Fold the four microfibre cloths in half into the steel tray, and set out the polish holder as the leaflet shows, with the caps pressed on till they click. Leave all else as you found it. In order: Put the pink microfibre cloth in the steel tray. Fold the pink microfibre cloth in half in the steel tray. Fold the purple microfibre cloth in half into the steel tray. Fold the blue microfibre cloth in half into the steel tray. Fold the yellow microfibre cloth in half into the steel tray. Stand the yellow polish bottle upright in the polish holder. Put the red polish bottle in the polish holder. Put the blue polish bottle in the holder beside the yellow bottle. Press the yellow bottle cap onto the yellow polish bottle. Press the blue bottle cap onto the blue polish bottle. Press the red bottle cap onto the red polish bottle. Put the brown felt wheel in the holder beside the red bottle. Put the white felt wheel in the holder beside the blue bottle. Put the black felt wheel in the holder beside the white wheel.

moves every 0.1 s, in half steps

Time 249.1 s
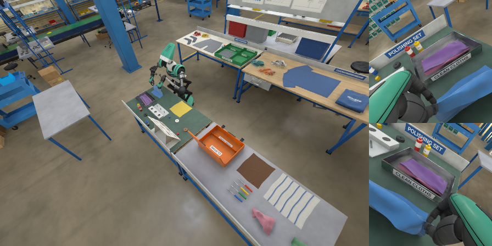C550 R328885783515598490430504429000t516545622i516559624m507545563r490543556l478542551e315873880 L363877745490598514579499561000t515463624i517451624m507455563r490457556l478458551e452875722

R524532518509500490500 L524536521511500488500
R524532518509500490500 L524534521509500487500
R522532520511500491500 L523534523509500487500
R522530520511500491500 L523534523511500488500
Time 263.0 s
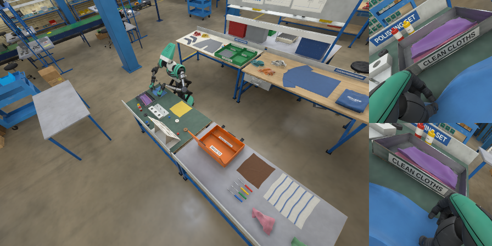C550 R323909774512598487428500431024t515519625i515572625m507544575r490540566l479539560e321881880 L354908738489598514577499564000t516461623i517447624m506455562r490457556l478458551e460881728

R500508500i500502500 Lt500493498
Lt500490497i500507497
Rt500503499 Lt500488496i501510496
R499506499 Lt501486495i502511495
R499506499 Lt501485494i502513494
Lt502483493i503515493
R500506500 Li503515494
hold
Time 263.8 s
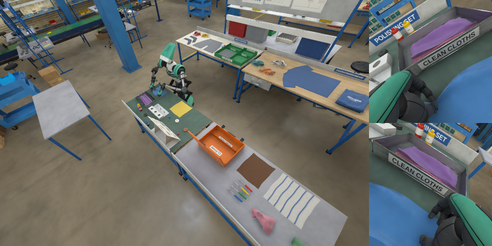C550 R323909774512598487428499431022t515521624i515572625m507544575r490540566l479539560e321881880 L354908738489598514577499564000t517460623i518447624m506455562r490457556l478458551e460882728

Ri500503501
R500508500500502500500t499501501
Li501515493
R500508500500500500500
Ri500503500
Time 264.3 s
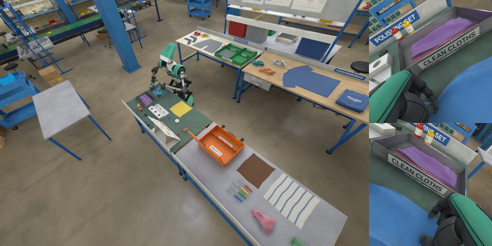C550 R323908774511598486428499431022t515522625i515574626m507544575r490540566l479539560e321881880 L354908738489598514577499564000t517461623i518447624m506455562r490457556l478458551e460882728

Rt500499500
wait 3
Ri499500500
Rt500499500
Rt500503500i500497500
Rt500504500i500495500
Ri500494500
Rt500505500i500494500
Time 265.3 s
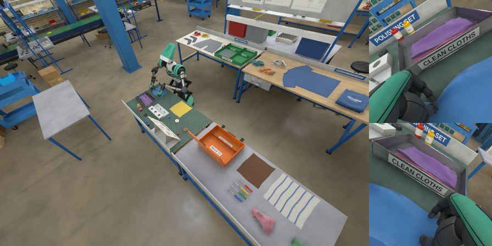C550 R323908774511598486428499431022t515522625i515572626m507544575r490540566l479539560e321881880 L354908738489598514577499564000t517461623i518447624m506455562r490457556l478458551e460882728

R500508500i500493500
Rt500501500i500493500
Ri500491499
Rt501508499i501491498m500500499
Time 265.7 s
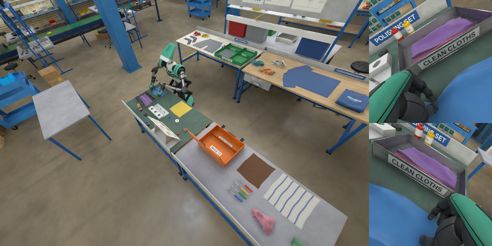C550 R323908774511598486428498431021t514521625i514569626m507544575r490540566l479539560e321881880 L354908738489598514577499564000t517461623i518447624m506455562r490457556l478458551e460882728

Rt501516497i502484496m500500497r500500498l500501498
Rt502523494i503481493r500500497l501500497
Rt502523494m500500497l501500497
Rt502517495i502490496m500500497r500500497l501500497
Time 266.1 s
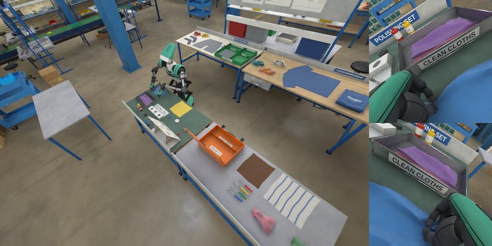C550 R323909774511598487428499431000t516536622i517550621m507544572r490540563l479539557e321881880 L354908738489598514577499564000t517461623i518447624m506455562r490457556l478458551e460882728

Rt501508498i501497500m500500497r500500497
Rt501510497i501495499m500500497l500500498
Rt501512496i501492497m500500497r500500497l500500498
Rt501513496i501491497m500500497l500500498
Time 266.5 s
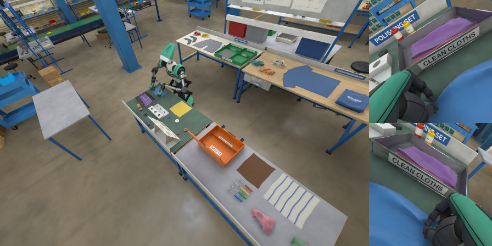C550 R323909774511598487428499431000t516537622i518550622m507544568r490540560l479539554e321881880 L354908738489598514577499564000t517461623i518447624m506455562r490457556l478458551e460882728

Rm500500497r500501497l500501498
Rt501514495i502490496m500500497l500501498
R497500500t501515495i502489496m500500497 L499496499
R497494500m500501498r500501499l500501499 L500490500
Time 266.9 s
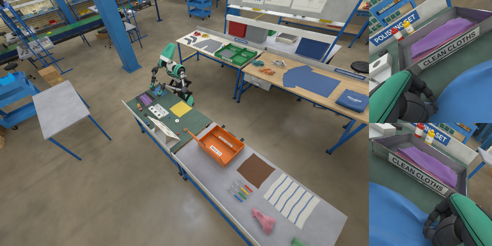C550 R323909774511598487428499431000t516540622i518548622m507544564r490541558l479540552e321881880 L354908738490598514577499564000t517461623i518447624m506455562r490457556l478458551e460881728

R499482499 L500480500t500485495i501512495
R500472500t502508498i500494498r499501499l500501499 L500472500t500491497i500506497
R501468501500498500500t502506498i500495498r499501499l500501499 L500468503499502501500t499493498i499505498
R501468501500496500500t502509497i500493497 L500468503499504501500
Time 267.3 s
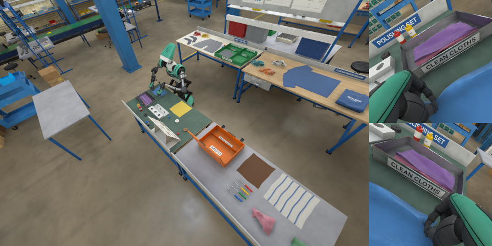C550 R322904774511598487428499431000t514540623i518550623m507545563r490542556l478541551e320880879 L354903738489598514577500564000t516460624i517446624m506455562r490457556l478458551e459881727

R501476501499498501500t501501502i499502502m499498511r500498510l501498509 L501476501499502501500
Rt501500502l501497509
R499498501t501502501i500500501
Ri500499500
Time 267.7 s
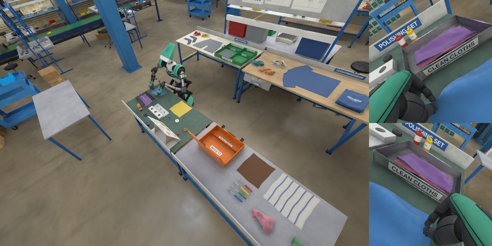C550 R323901774511598486429498430000t514539625i517552625m506543573r490540566l479539559e319879879 L354900738488598513578501563000t515461624i516446624m506455562r490457556l478458551e458880726

R500500500t501510497i501491497m500500499r500501499l500500499
Rt502515494i502486494m501500497r500500498
Rt502509496i502492496m500500498l500500498
R501502499t501494500i499508500m500500501l501500500
R500504497t501481501i499521501m500500503r500500501l500500501
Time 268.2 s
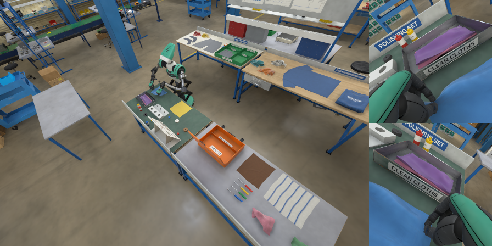C550 R323901774511598486429498430000t514540624i517552625m506543572r490540564l479539558e319879879 L354900738488598513578501563000t515461624i516446624m506455562r490457556l478458551e458880726

R498508496t500480501i498522501
R497510495t500485500
R497510495r500500501
R498510496
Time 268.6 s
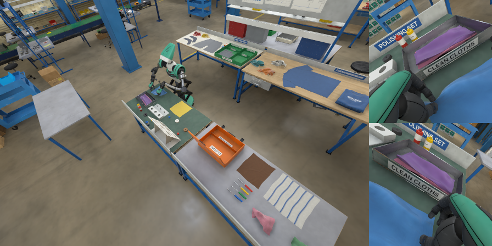C550 R322903773511598486429498430022t515521624i515573626m506543574r490540566l478539559e320880878 L354900738488598513578501563000t515461624i516446624m506455562r490457556l478458551e458880726

R498510496500502500500
R496510496
R496510496i500499500
R498508496501500499500
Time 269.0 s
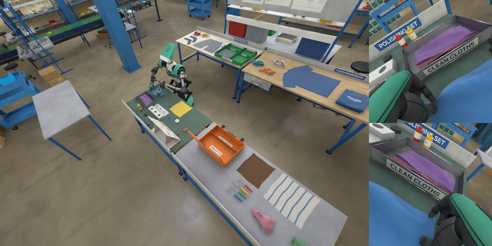C550 R321905772511598486428498431023t515520624i515574626m506543574r490540566l478539559e320881878 L354900738488598513578501563000t515461624i516446624m506455562r490457556l478458551e458880726

R498508496
R498506496
R500504497
R499502499
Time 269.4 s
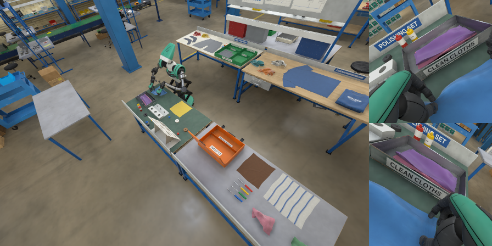C550 R321907771511598487428499431023t515520624i515573626m506543574r490540566l478539559e320881877 L354900738488598513578501563000t515461624i516446624m506455562r490457556l478458551e458880726

hold
hold
hold
R503502500
R503510500
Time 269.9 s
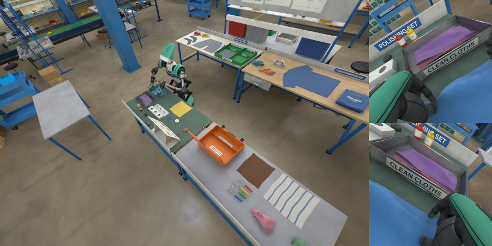C550 R321908771511598487428499431023t515520624i515573626m506543574r490540566l478539559e321881877 L354900738488598513578501563000t515461624i516446624m506455562r490457556l478458551e458880726

R501516499
R501518499
R501520499t500501500
Ri500501500
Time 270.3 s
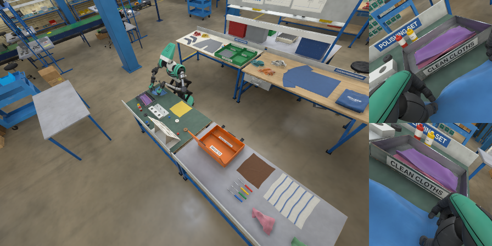C550 R321909771511598486428498431023t514520624i515572625m506543574r490540566l478539559e321882877 L355899738488598513578501563000t515461624i516446624m506455562r490457556l478458551e458880726

R500516500t501501501
R500514500
R500512500t501501501
hold
R500510500
Rt501501500i500501500
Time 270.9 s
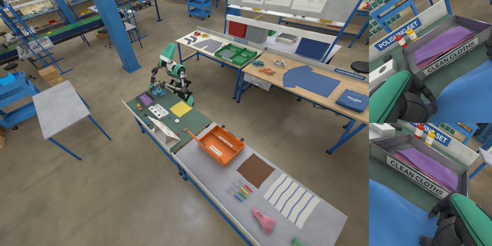C550 R321909771512598487428499431023t515520625i515573625m506543574r490540566l478539559e321882877 L355900738488598513578501563000t515461624i516446624m506455562r490457556l478458551e458880726

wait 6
R500512500501502499500
Rt502501500
R500510500
hold
hold
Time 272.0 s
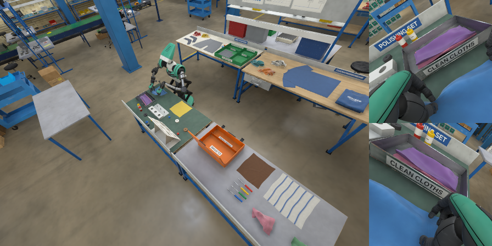C550 R321909771512598487428500431022t515521625i515573625m506543574r490540566l478539559e321882877 L355900738488598513578501563000t515461624i516446624m506455562r490457556l478458551e458880726

hold
Rt501505500i500497500
Ri500496500
hold
Rt501506500i500495500
hold
Rt501507500i500495500
Rt501508500i500499500
R500510500t501508499
Rt501510499
hold
hold
Rt501510499
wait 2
Rt501511499
R496508499
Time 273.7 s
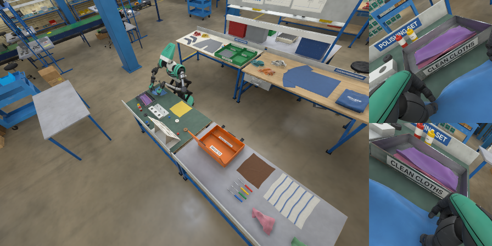C550 R321908771513598488428500431019t514524626i515573626m506543574r490540566l478539559e321882877 L355899738488598513578501563000t515461624i516446624m506455562r490457556l478458551e458880726

Rt501512498
R496510499t501512498
Rt500512498
Rt500510499
R499510499
Rt500510499
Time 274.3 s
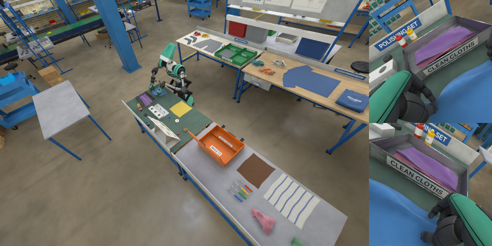C550 R321908771512598487428500431014t514529626i515572626m506543574r490540566l478539559e321882877 L355899738488598513578501563000t515461624i516446624m506455562r490457556l478458551e458880726

Rt500508498i500496499
R496510499t501516495i501488497m500500498r500501498l501500499
Rt502524492i502482495m500500497r500500497l501500497
Rt503526491i503482495m500500497r500500497
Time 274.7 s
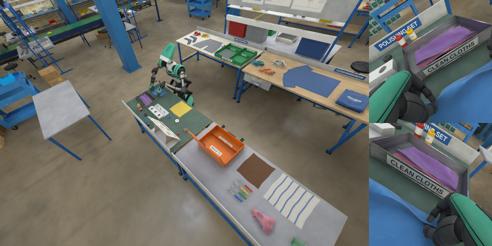C550 R321909771513598488428501431000t516543622i516560623m506543572r490540564l479539557e321882877 L354900738488598513578501563000t515461624i516446624m506455562r490457556l478458551e458880726

Rt502517494i502489497m500500497r500500497l501501497
R500506500m500500497r500500497l501501497
Ri501490497m500500497r500500497
Rt501512495i501489497m500500497r500500497l500500498
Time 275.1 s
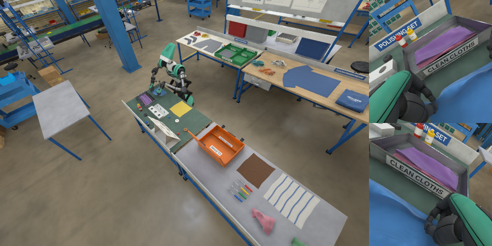C550 R321909771512598487427500431000t516546622i517560623m506543568r490540560l479540554e321882877 L354899738488598513578501563000t515461624i516446624m506455562r490457556l478458551e458880726

Rm500500497r500501497l500500498
Ri501488496m500500497
Rt501513494m500500497r500501498l500501498
Rm500501498 L500498500
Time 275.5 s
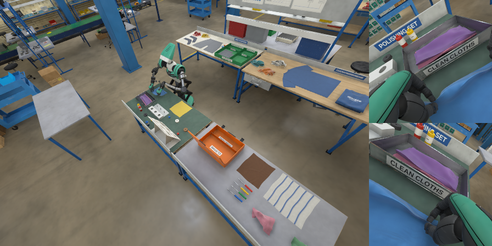C550 R321909771512598487427500431000t515545622i516560623m507543564r490541557l479540552e321882877 L355900738488598513578501563000t515461624i516446624m506455562r490457556l478458551e458880726

R500498503m500501498r500501498 L500496500
R500486503501498501500l500501499 L500492500
R499468504t502511496i502489497m500501499r499501499 L499486501499500501500
R502452507497498503500t501506498i501495499r499502499 L499476501497502503500
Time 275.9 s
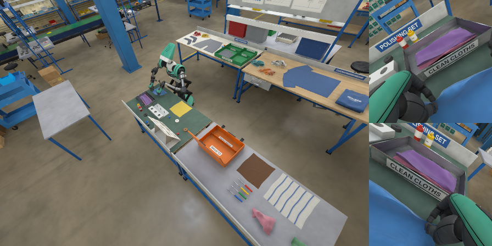C550 R321905772511599487428499430000t515545622i516560624m507545563r490542556l478542551e320881876 L354897738488598513578502563000t515461624i516446624m506455562r490457556l478458551e458880726

R503448511497496503500t501503499i501498500 L499470501497502503500
R503446511496496504500 L499466501496502504500
R502446510496496504500i500497499 L497462500496502504500
R499446507496496504500 L497458500496502504500
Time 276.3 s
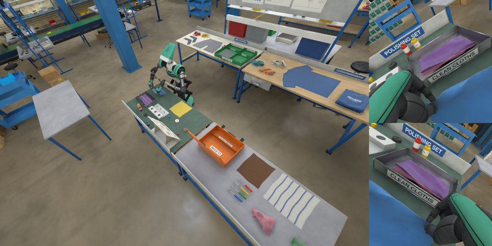C550 R321893774508598484430495428000t515545622i516560624m507545563r490543556l478542551e318878877 L354890738485598510579506561000t515461624i516446624m506455562r490457556l478458551e456878724

R499446504495498506500 L499456501495502506500
R499446504495500506500 L500452500495500506500
R499446504495500506500 L500446500495500506500
R497446503495500506500 L497444500496500507500
